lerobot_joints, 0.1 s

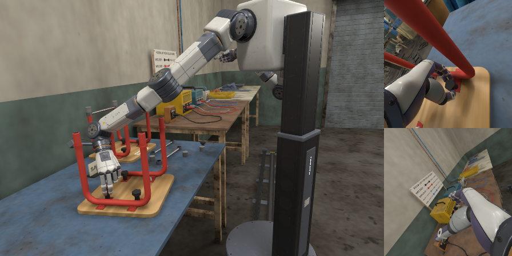R joints 14 23 -10 135 -10 -69 106, 571 -232 1260, 85 46 -25, 49 -86 11, 96, tips 15 -12 123, 21 106 124, 4 106 125, -13 107 122, -28 104 102. L joints 16 50 -17 32 37 -86 137, 252 707 782, 0 -1 -100, 98 -21 0, 30, tips 16 -24 124, 24 -69 125, 6 -69 125, -10 -40 66, -21 -39 59. Torso joints 852. Base. Camera -559 958 1201, 74 -62 -25, -65 -76 -4
{"right_j1.pos": 13.8, "right_j2.pos": 23.2, "right_j3.pos": -9.8, "right_j4.pos": 135.4, "right_j5.pos": -9.6, "right_j6.pos": -69.1, "right_j7.pos": 106.3, "right_grip.pos": 100, "right_thumb_x.pos": 14.9, "right_thumb_y.pos": -12.0, "right_thumb_z.pos": 123.1, "right_index_x.pos": 21.1, "right_index_y.pos": 105.7, "right_index_z.pos": 124.2, "right_middle_x.pos": 3.9, "right_middle_y.pos": 106.3, "right_middle_z.pos": 125.3, "right_ring_x.pos": -12.5, "right_ring_y.pos": 106.7, "right_ring_z.pos": 121.6, "right_little_x.pos": -28.1, "right_little_y.pos": 104.4, "right_little_z.pos": 102.2, "left_j1.pos": 16.4, "left_j2.pos": 50.2, "left_j3.pos": -17.0, "left_j4.pos": 31.6, "left_j5.pos": 37.0, "left_j6.pos": -85.9, "left_j7.pos": 136.7, "left_grip.pos": 31, "left_thumb_x.pos": 15.5, "left_thumb_y.pos": -24.1, "left_thumb_z.pos": 123.7, "left_index_x.pos": 23.8, "left_index_y.pos": -68.8, "left_index_z.pos": 125.1, "left_middle_x.pos": 6.4, "left_middle_y.pos": -68.8, "left_middle_z.pos": 124.9, "left_ring_x.pos": -9.6, "left_ring_y.pos": -40.3, "left_ring_z.pos": 65.6, "left_little_x.pos": -21.2, "left_little_y.pos": -39.0, "left_little_z.pos": 59.4, "t1.pos": 851.5, "forward.pos": 0.0, "left.pos": 0.0, "turn_left.pos": 0.0}

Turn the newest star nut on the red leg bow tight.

{"right_j1.pos": 13.7, "right_j2.pos": 23.2, "right_j3.pos": -9.8, "right_j4.pos": 135.4, "right_j5.pos": -9.5, "right_j6.pos": -69.0, "right_j7.pos": 106.3, "right_grip.pos": 100, "right_thumb_x.pos": 14.9, "right_thumb_y.pos": -12.0, "right_thumb_z.pos": 123.1, "right_index_x.pos": 21.1, "right_index_y.pos": 105.6, "right_index_z.pos": 124.2, "right_middle_x.pos": 3.9, "right_middle_y.pos": 106.3, "right_middle_z.pos": 125.3, "right_ring_x.pos": -12.6, "right_ring_y.pos": 106.7, "right_ring_z.pos": 121.6, "right_little_x.pos": -28.1, "right_little_y.pos": 104.4, "right_little_z.pos": 102.2, "left_j1.pos": 17.2, "left_j2.pos": 49.9, "left_j3.pos": -17.0, "left_j4.pos": 30.3, "left_j5.pos": 36.8, "left_j6.pos": -86.0, "left_j7.pos": 137.3, "left_grip.pos": 27, "left_thumb_x.pos": 14.5, "left_thumb_y.pos": -25.8, "left_thumb_z.pos": 123.6, "left_index_x.pos": 23.8, "left_index_y.pos": -68.9, "left_index_z.pos": 125.1, "left_middle_x.pos": 6.4, "left_middle_y.pos": -64.8, "left_middle_z.pos": 124.9, "left_ring_x.pos": -9.6, "left_ring_y.pos": -40.3, "left_ring_z.pos": 65.8, "left_little_x.pos": -21.0, "left_little_y.pos": -39.0, "left_little_z.pos": 58.9, "t1.pos": 851.5, "forward.pos": 0.0, "left.pos": 0.0, "turn_left.pos": 0.0}
